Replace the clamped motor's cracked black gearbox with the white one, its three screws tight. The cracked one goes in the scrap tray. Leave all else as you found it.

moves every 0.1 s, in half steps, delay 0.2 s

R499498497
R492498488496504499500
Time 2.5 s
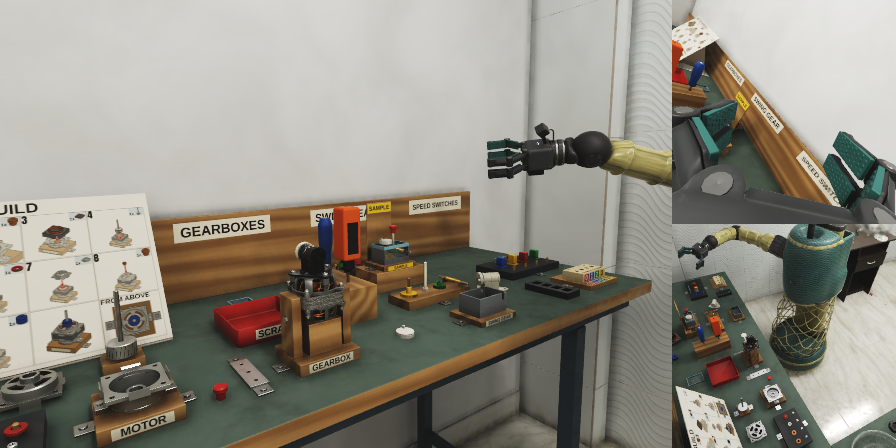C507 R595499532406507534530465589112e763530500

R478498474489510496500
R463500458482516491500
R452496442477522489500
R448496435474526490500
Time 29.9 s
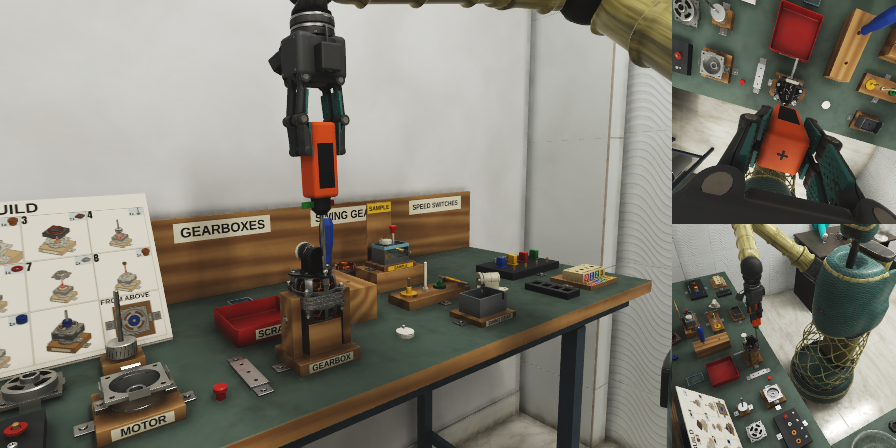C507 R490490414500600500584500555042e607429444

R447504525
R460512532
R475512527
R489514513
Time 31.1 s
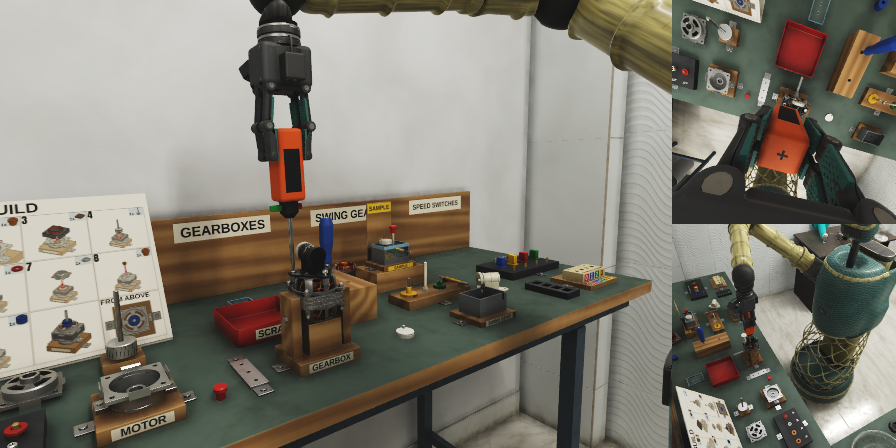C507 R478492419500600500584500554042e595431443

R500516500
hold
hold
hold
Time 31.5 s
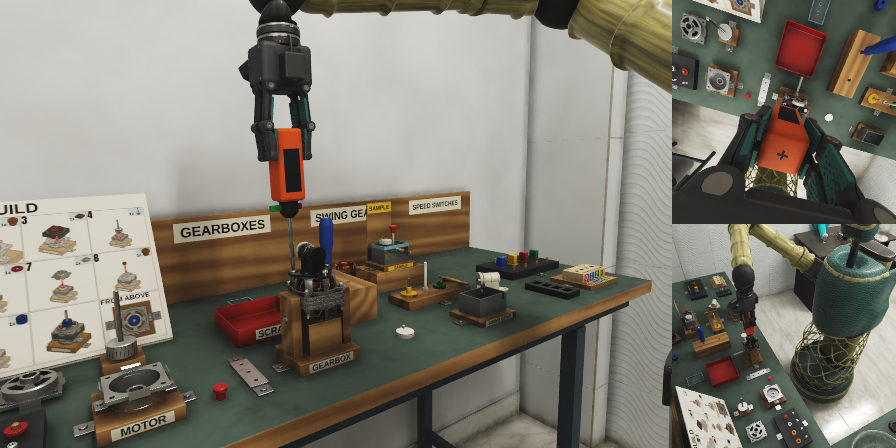C507 R478492419500600500584500555042e595431443

hold
hold
hold
hold
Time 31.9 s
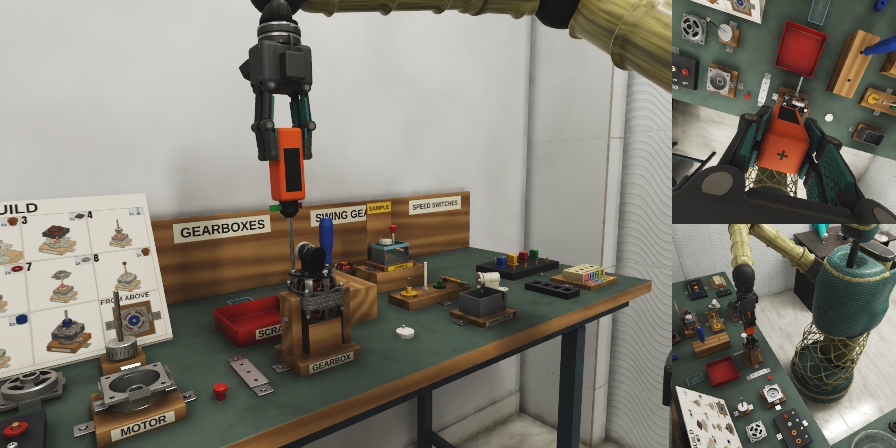C507 R478492419500600500584500554042e595431443

hold
hold
hold
R500514500
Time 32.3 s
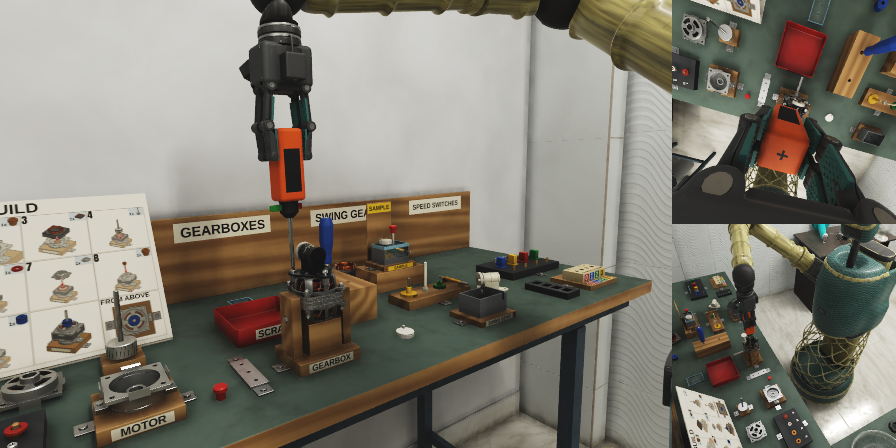C507 R478492419499600500584500554042e596431443

hold
hold
hold
R497514501
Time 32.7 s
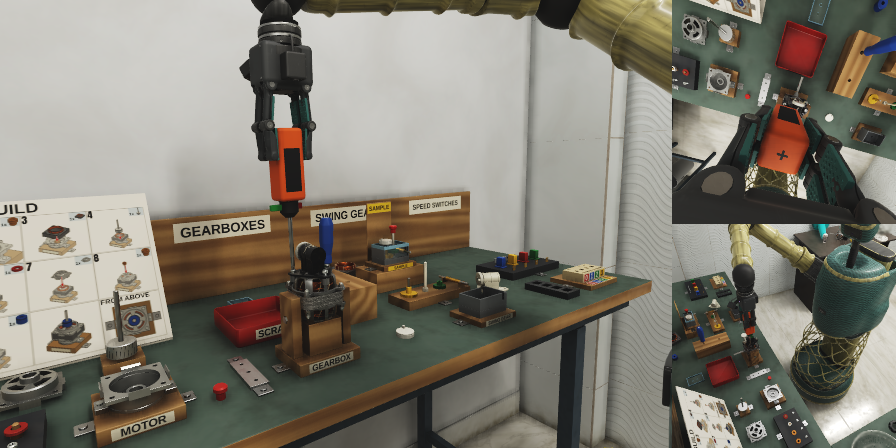C507 R478492419499600500584501554042e596431443

hold
hold
hold
R500514500
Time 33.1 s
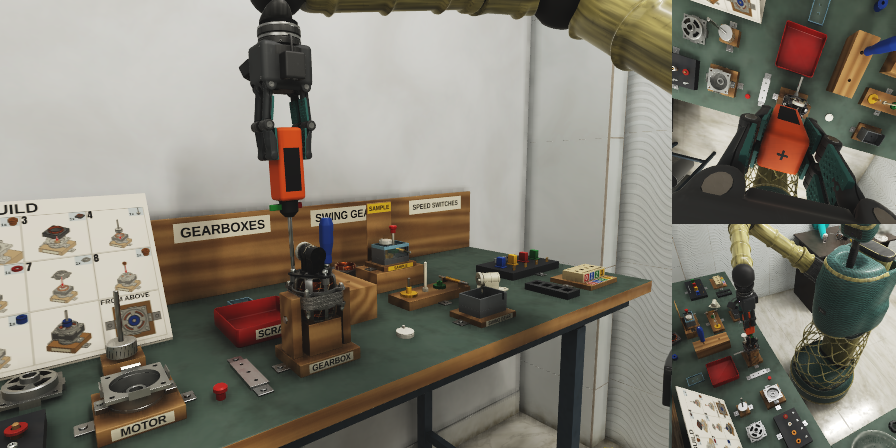C507 R478492419500600500584500554042e595431443

hold
hold
hold
hold
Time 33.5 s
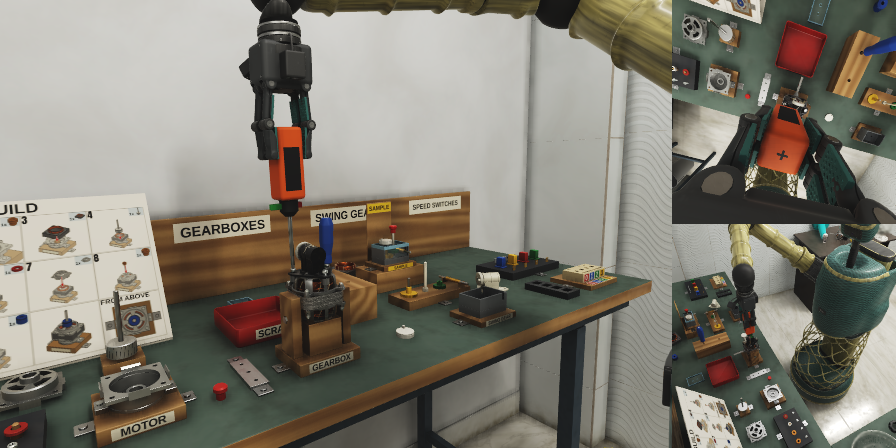C507 R478492419500600500584500554042e596431443

hold
hold
hold
hold
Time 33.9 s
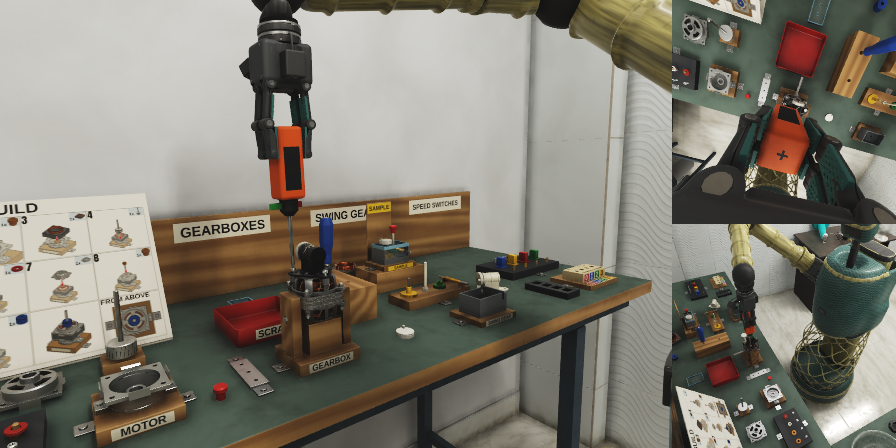C507 R478491419499600500584500554042e596431443

hold
hold
hold
hold
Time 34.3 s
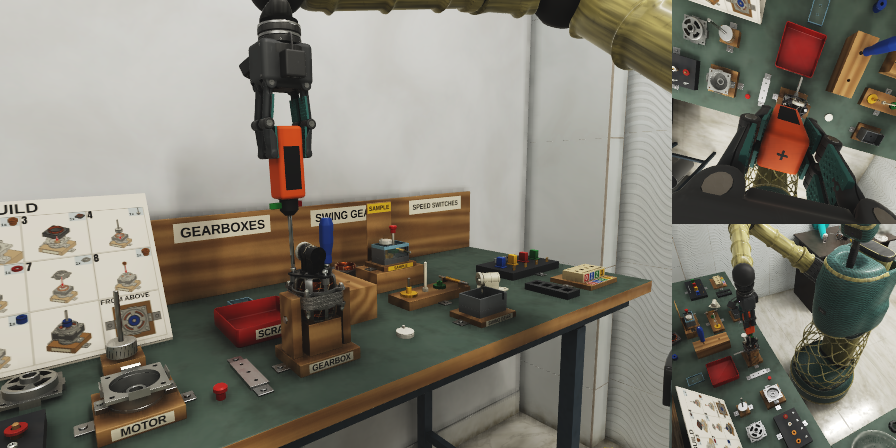C507 R478491419499600500584500554042e596431443

hold
hold
hold
hold
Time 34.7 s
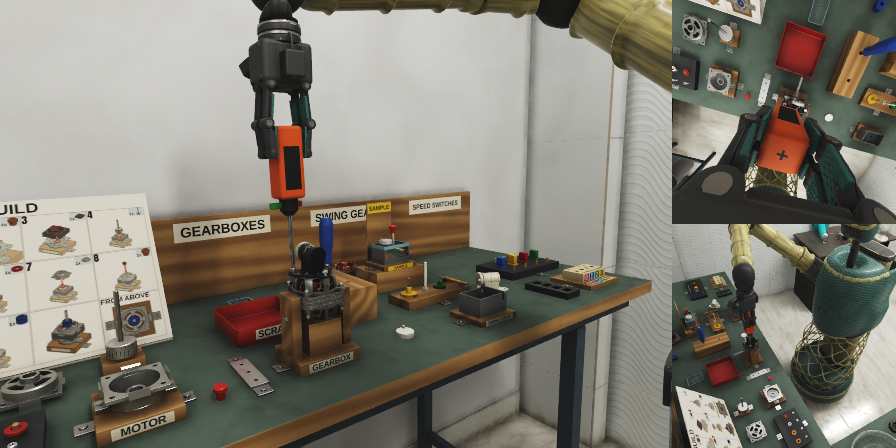C507 R478491419499600500584500555042e596431443

hold
hold
hold
hold
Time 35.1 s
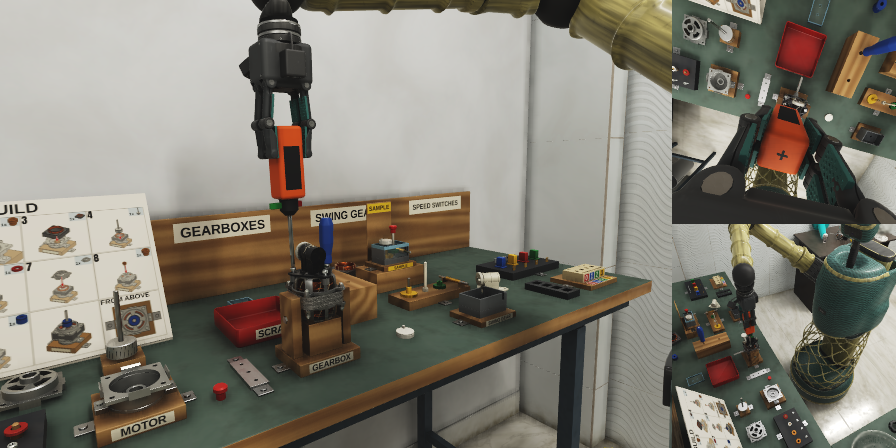C507 R478491419499600500584500555042e596431443

hold
hold
hold
hold
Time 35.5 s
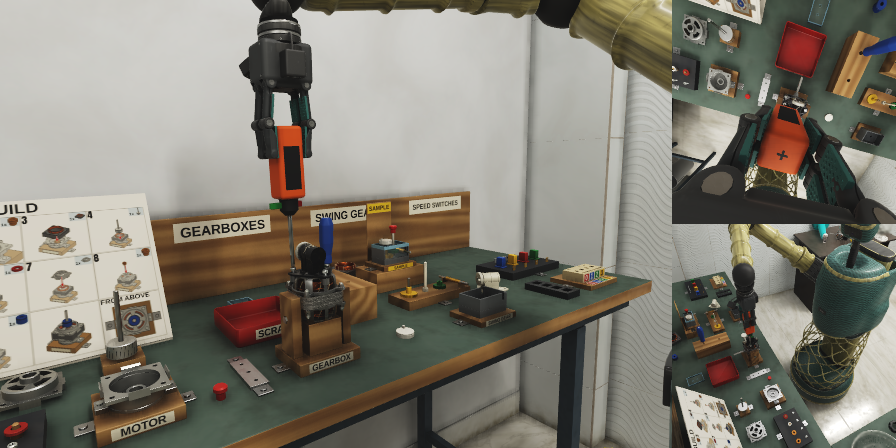C507 R478491419499600500584500555042e596431443

hold
hold
hold
hold
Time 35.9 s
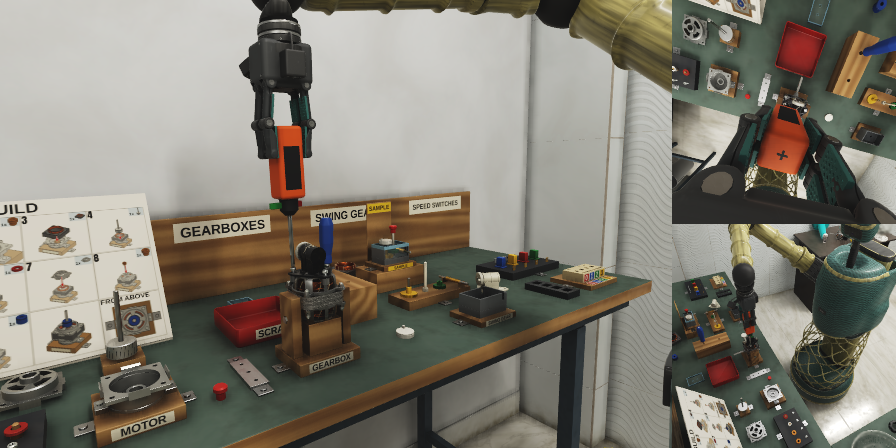C507 R478491419499600500584500555042e596431443

hold
hold
hold
hold
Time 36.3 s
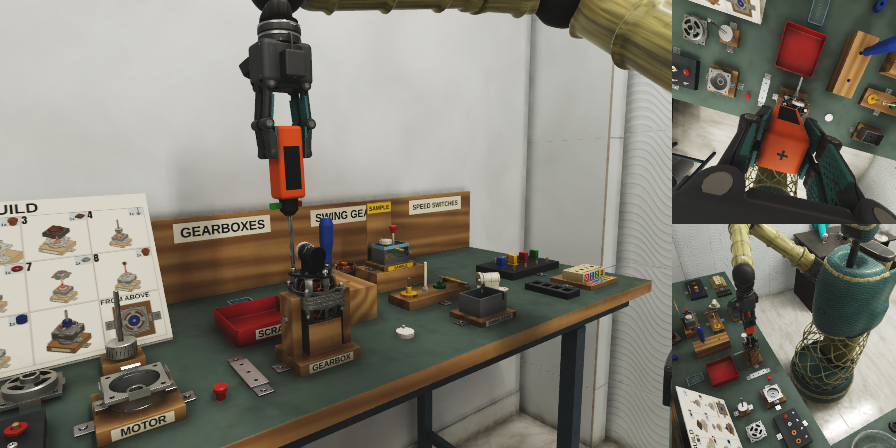C507 R478491419499600500584500555042e596431443

hold
R500496500
R500474500
R500444500
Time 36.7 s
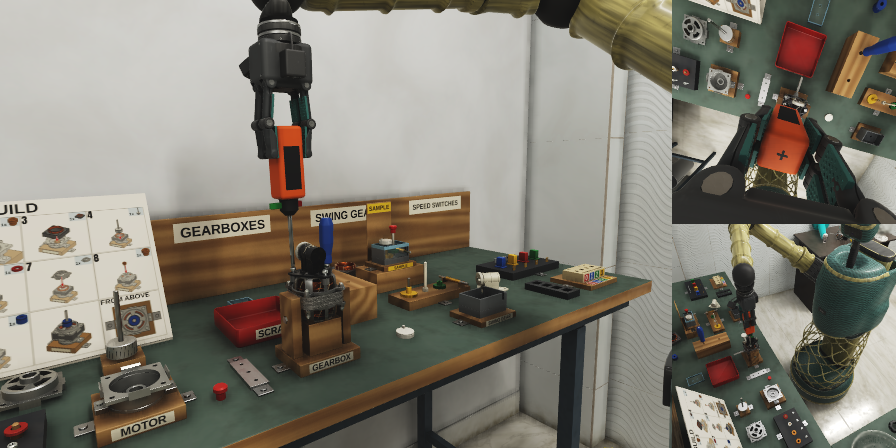C507 R478491419499600500584500555042e596431443

R504426500
R522444511
R541470527
R555490536e553514518
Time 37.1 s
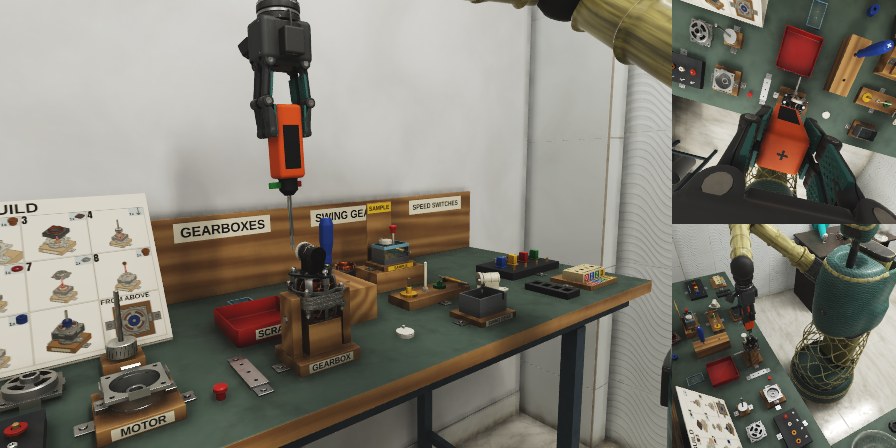C507 R478481419500600500584500555042e596428441

R555504534
R535528520
R515546506
R502548501
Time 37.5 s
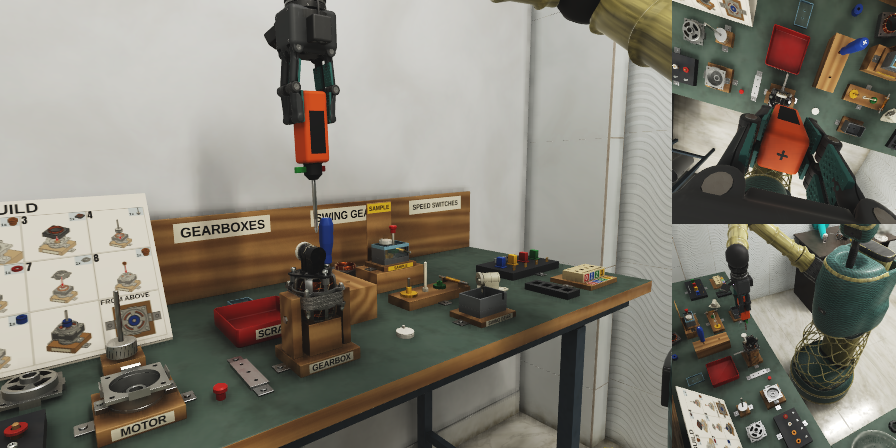C507 R489479426499600500584501554042e608430444

R500536500
R500524500
R501516498
R501512498
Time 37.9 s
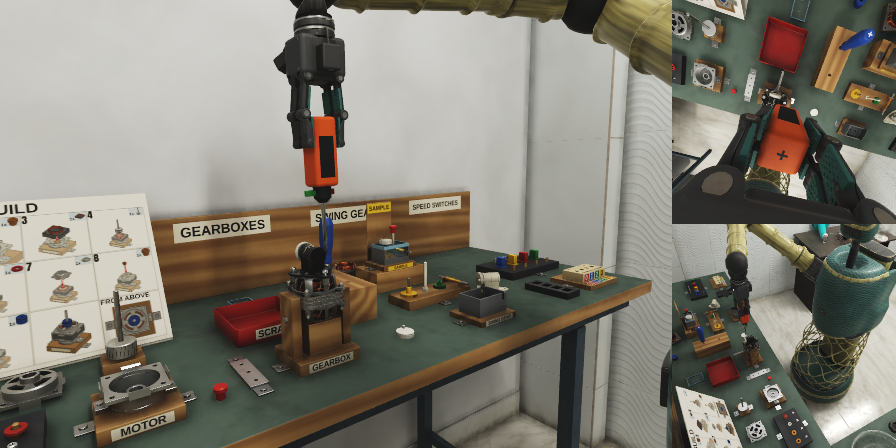C507 R491488428500600500584500555042e609433447

R500512500
R498514499
R499516497
hold
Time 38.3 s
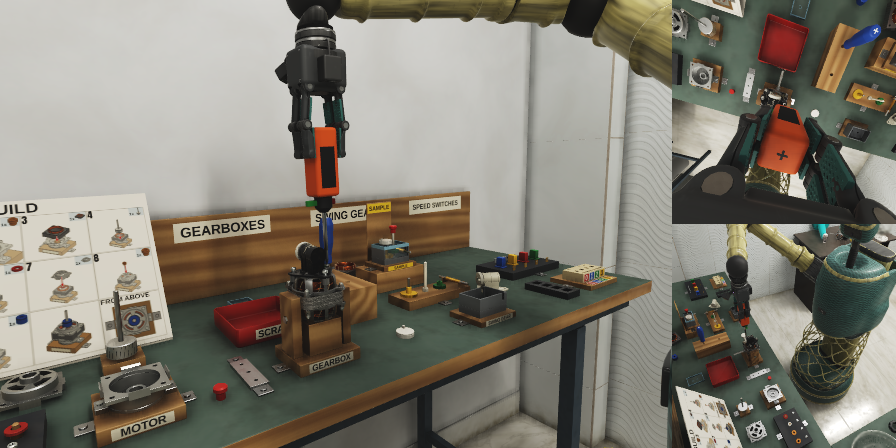C507 R491492428500600500584500555042e609434447

R498516499
hold
hold
hold
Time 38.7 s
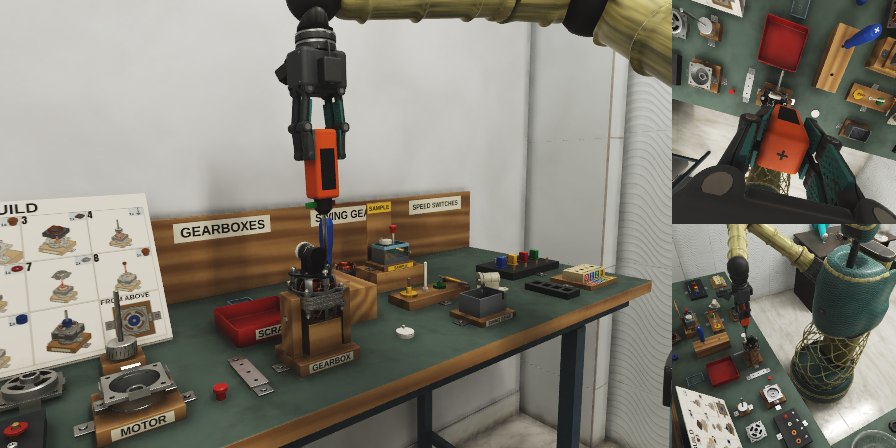C507 R491492427500600500584500554042e609434447

hold
R499516502
hold
hold
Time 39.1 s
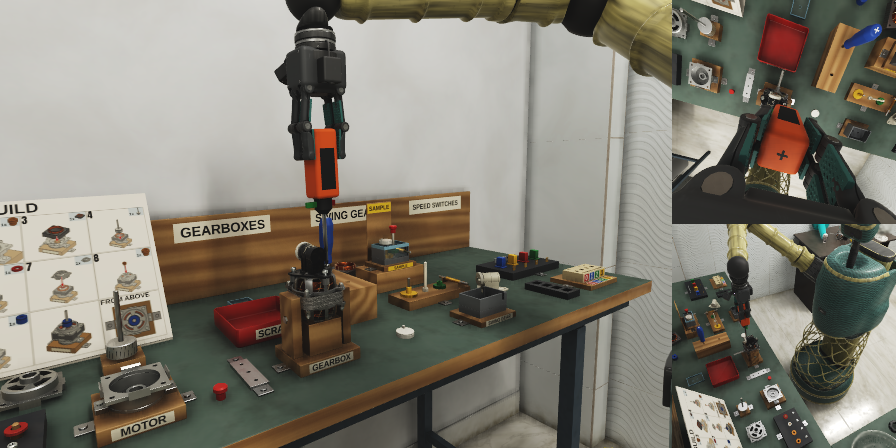C507 R491492427500600500584500554042e609434447

hold
hold
hold
hold
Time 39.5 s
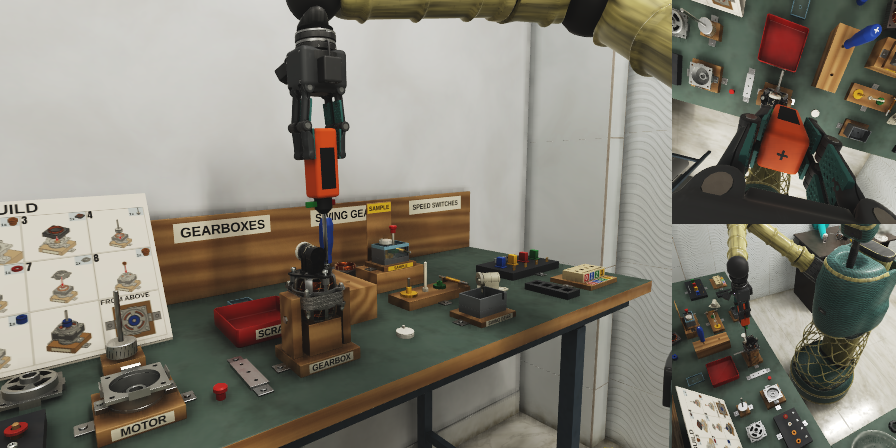C507 R491492427500600500584500554042e609434447

hold
hold
R497518501
hold
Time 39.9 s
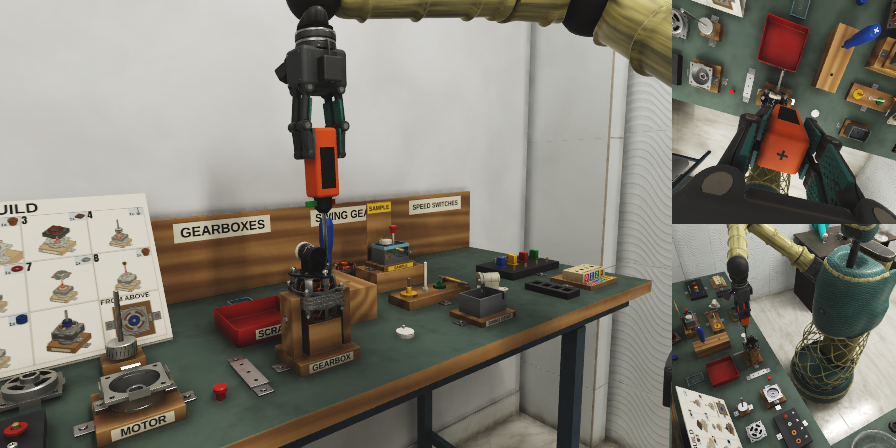C507 R491492427500600500584500554042e609434447

hold
hold
hold
R499518502
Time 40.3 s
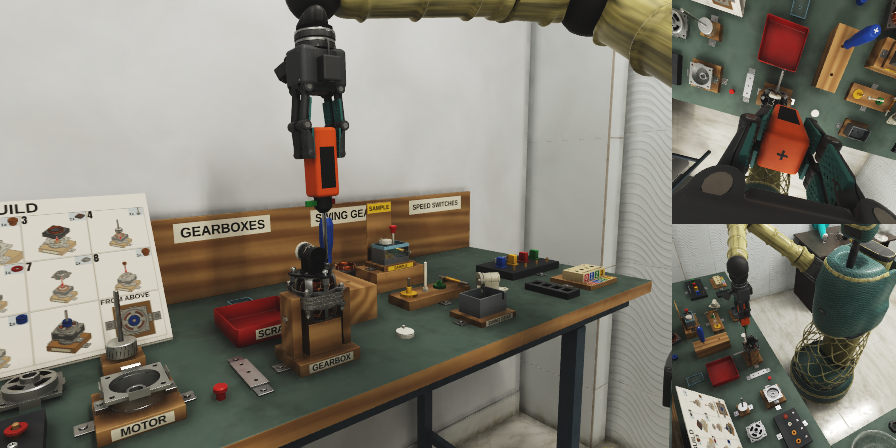C507 R491491427500600500584500554042e609434447

hold
hold
hold
hold
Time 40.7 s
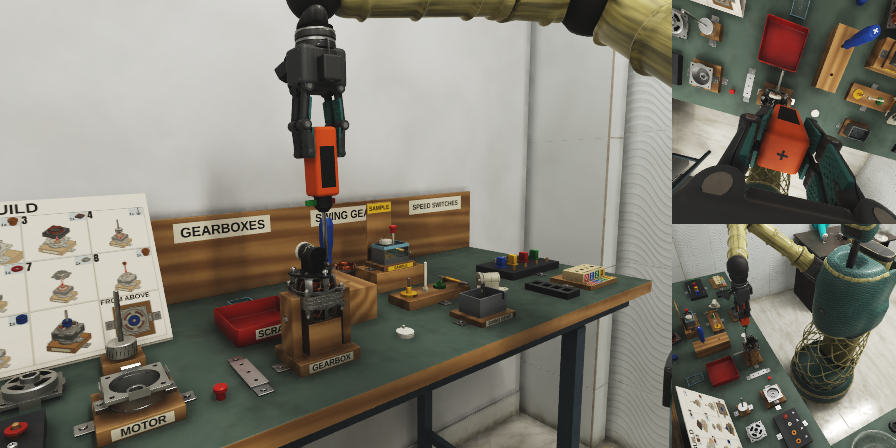C507 R491491427500600500584500554042e609434447

hold
hold
hold
hold
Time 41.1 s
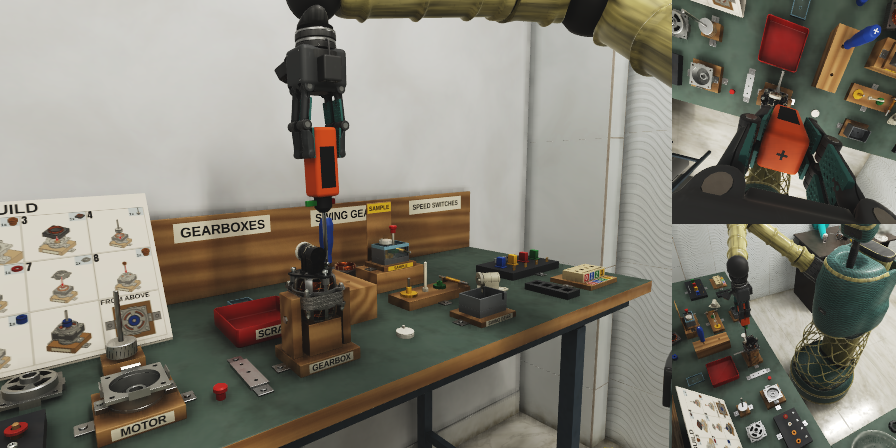C507 R491491427500600500584500555042e609434447

hold
hold
hold
hold
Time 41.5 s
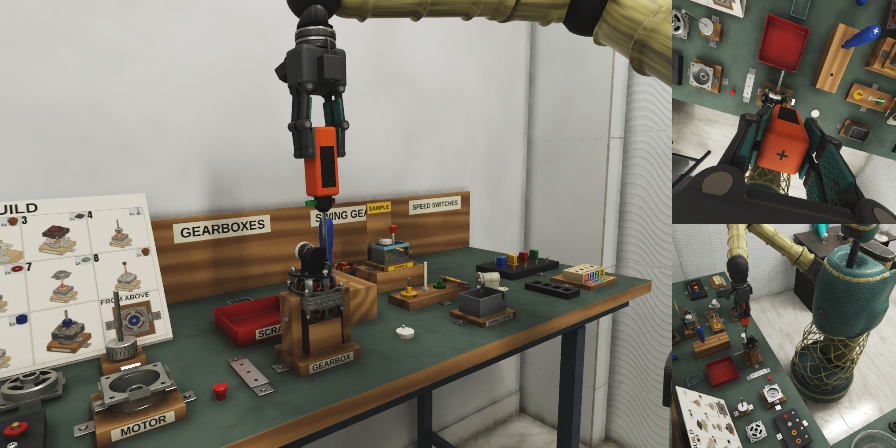C507 R491491427500600500584500555042e609434447

R498518499
hold
hold
R499518502
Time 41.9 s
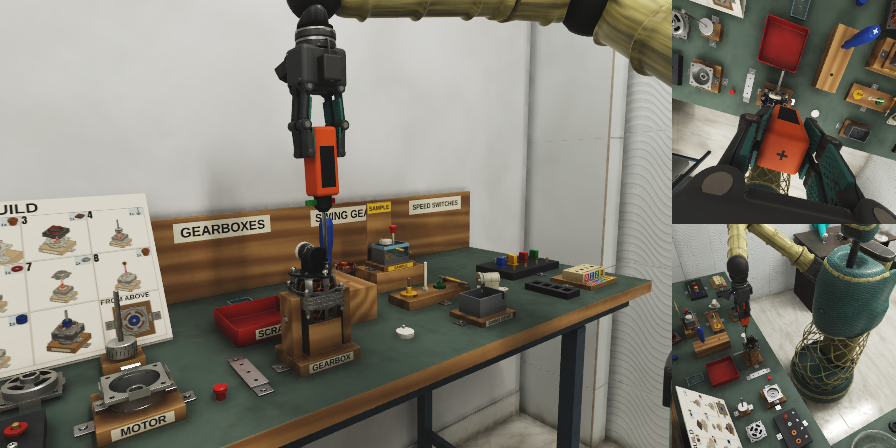C507 R491491427500600500584500554042e609434447

hold
hold
hold
hold
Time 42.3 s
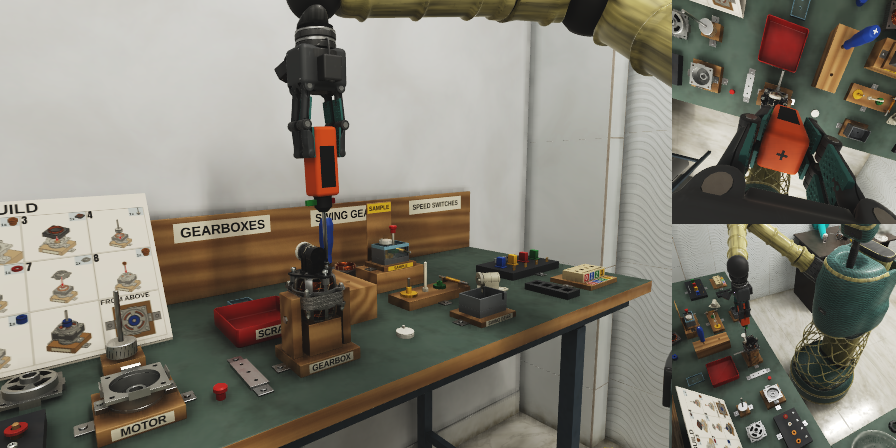C507 R491491427500600500584500555042e609434447

hold
hold
hold
hold
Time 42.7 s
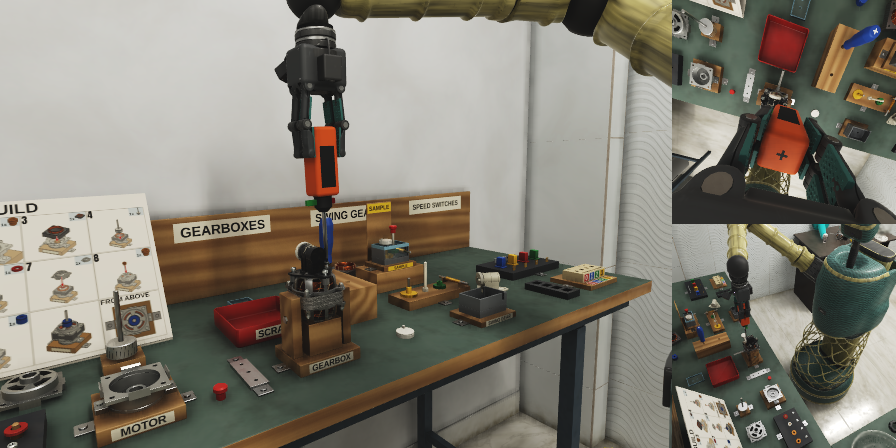C507 R491491427500600500584500555042e609434447

hold
hold
hold
R498514499
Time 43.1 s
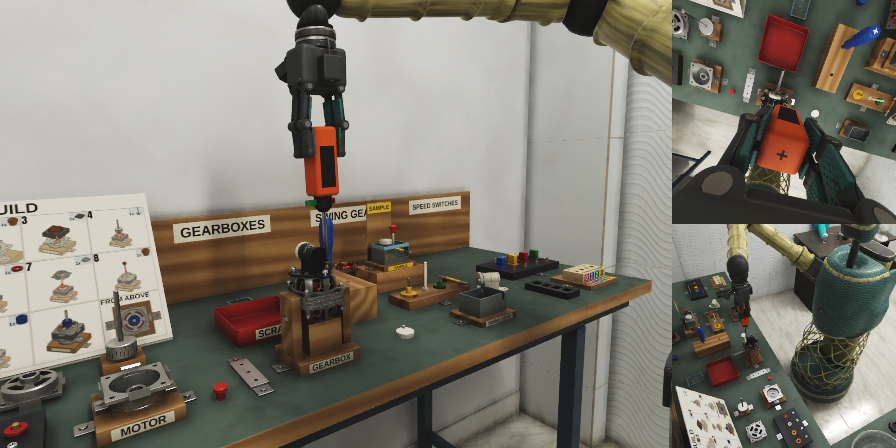C507 R491491427500600500584500555042e609434447

R498496499
R499472502
R502442507
R506430513
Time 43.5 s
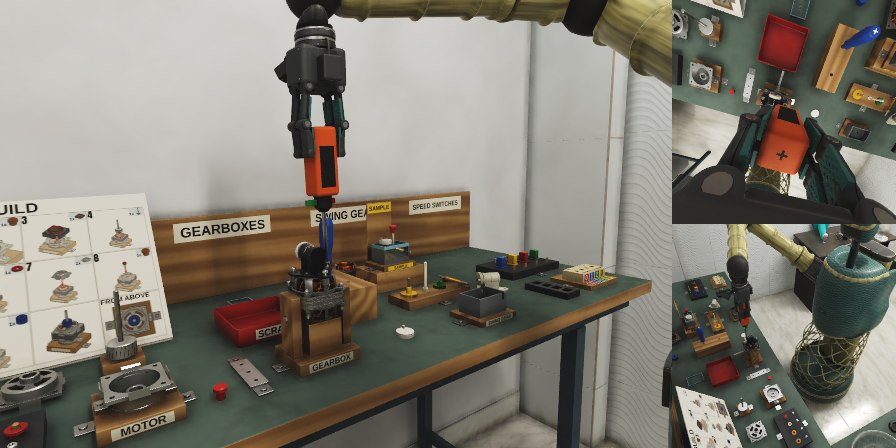C507 R491491427500600500584500555042e609433447

R511454543e512502502
R519488578
R525508606
R530514617
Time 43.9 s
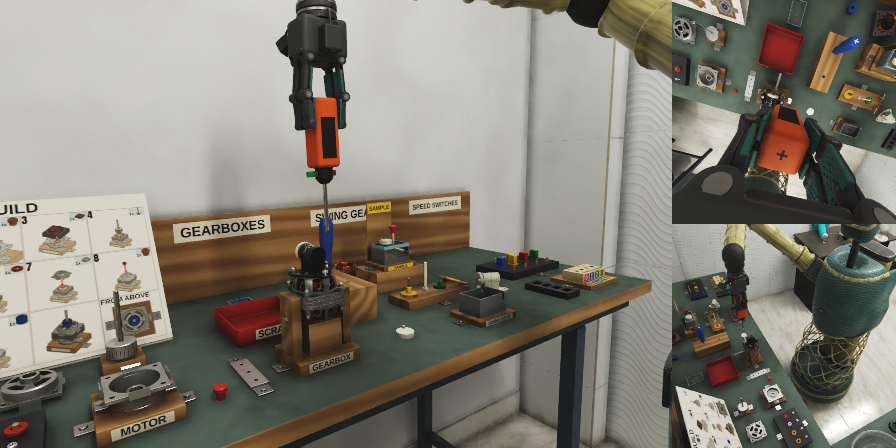C507 R492480430500600500584500555042e611431446

R528526614
R527542607
R519566578
R512582541
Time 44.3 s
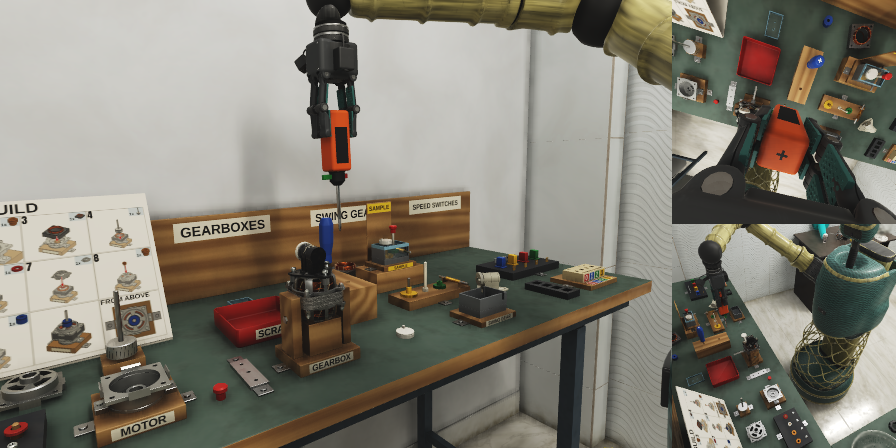C507 R498483457500600499584501555042e617438451

R506578513e509536521
R504564501
R501546498
R499526497
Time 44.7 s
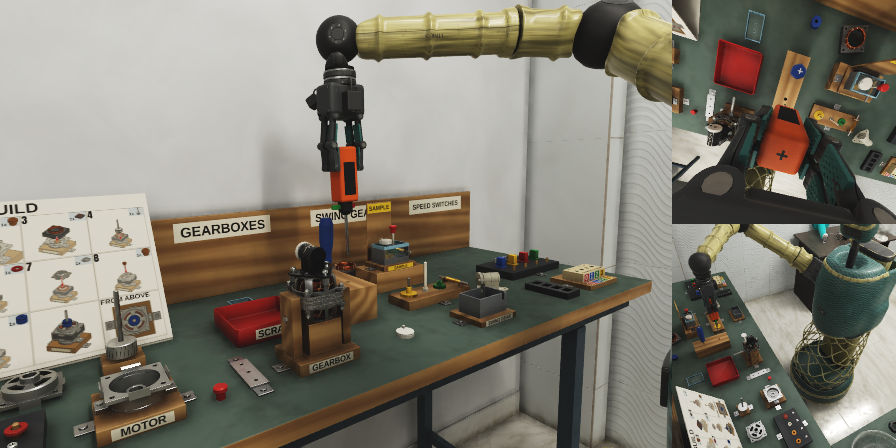C507 R500499469500600500584500554042e620447456

R499508497
R499500497
R499498497
hold
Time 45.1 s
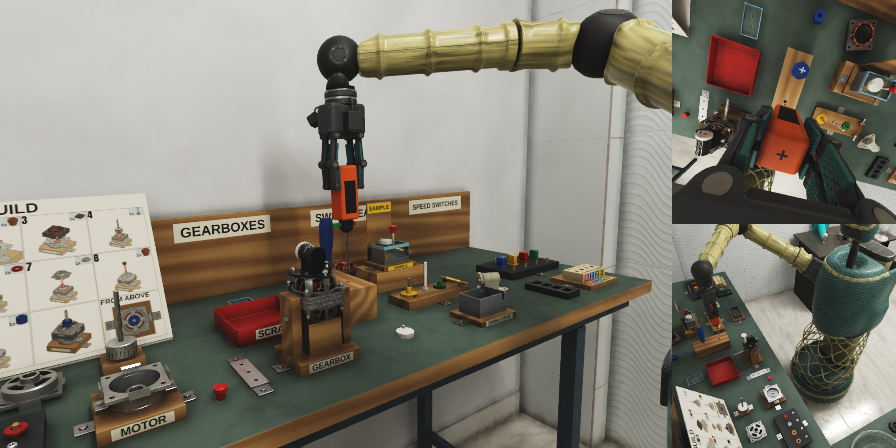C507 R501507469500600500584500555042e620449457

hold
hold
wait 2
R497510501
R497522503
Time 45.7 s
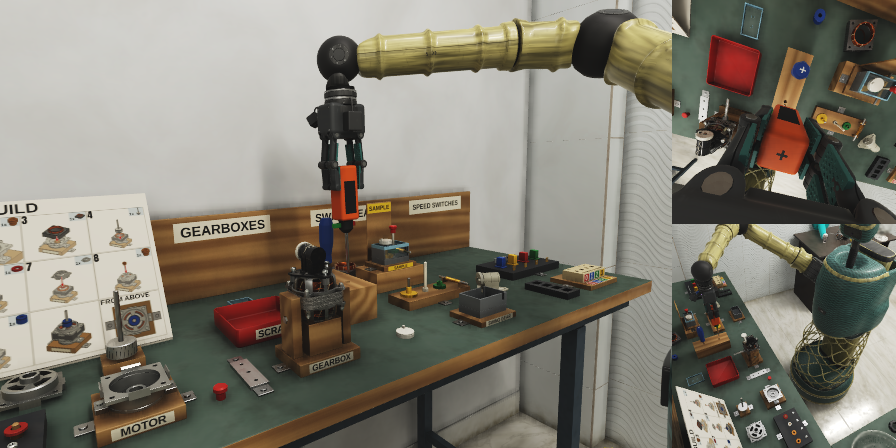C507 R500507469500600500584500555042e620449457

R497528503
R497528501
R501536498
R501546498
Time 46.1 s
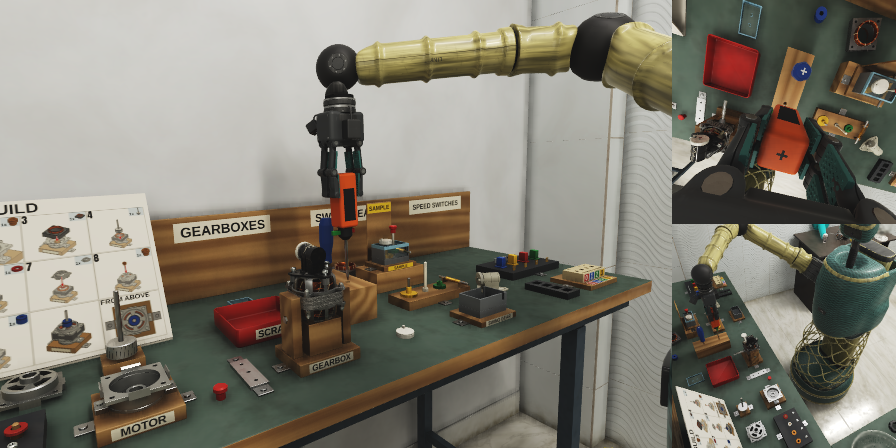C507 R500511469500600500584500555042e619451458

R501550498
R501548498
R501534498
R501520498
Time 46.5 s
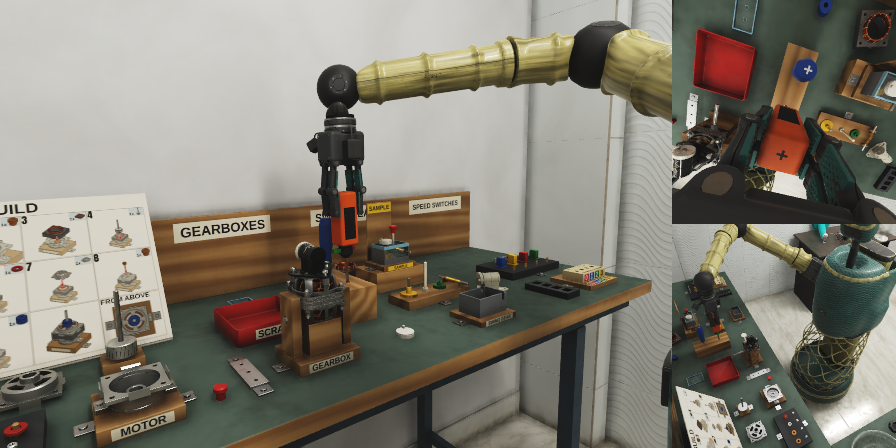C507 R500521469500600500584500555042e619454459

R501508498
hold
hold
hold
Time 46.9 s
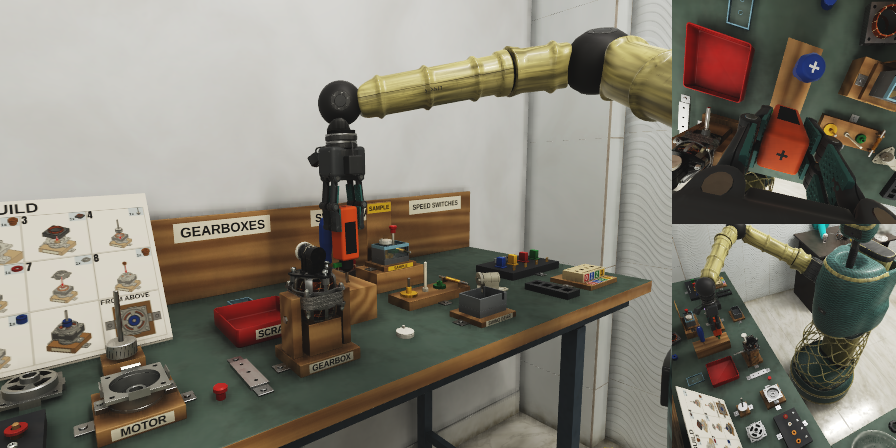C507 R500527469500600500584500555042e619456460

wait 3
R499496497
hold
hold
R501496498
R501498498500500500516
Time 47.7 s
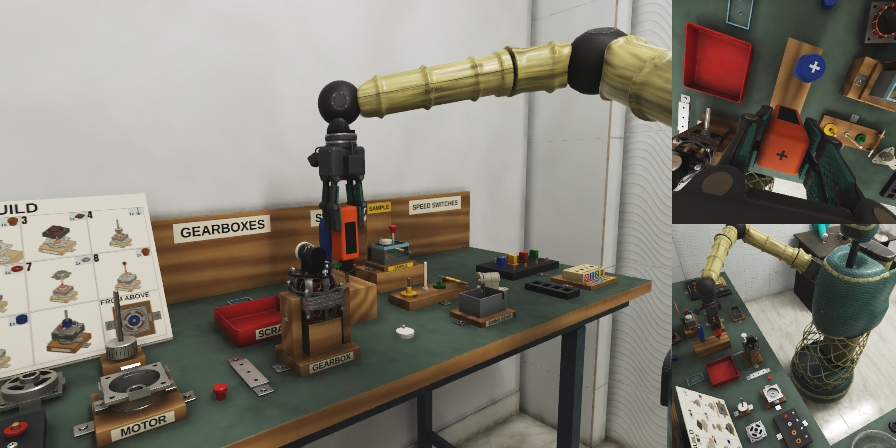C507 R500527469500600500584500555042e619456460

hold
hold
hold
R501490498
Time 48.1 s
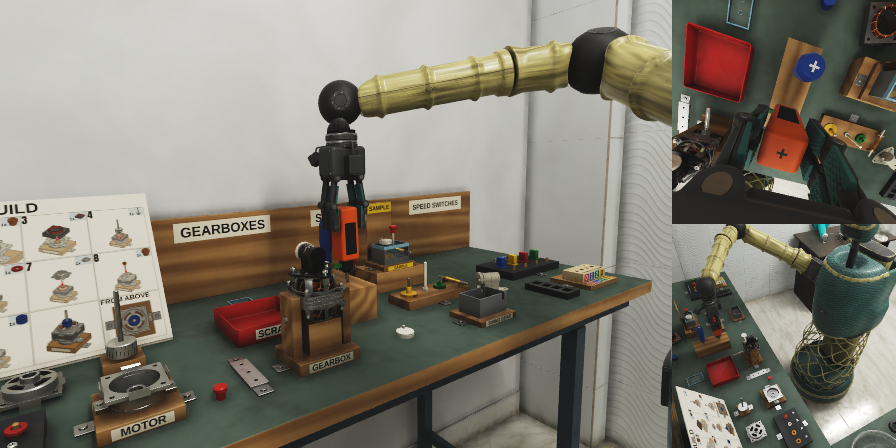C507 R500527469500600500584500555058e619456460

R501470498
R499440497
R499412497e501474487
R497392492e499468485
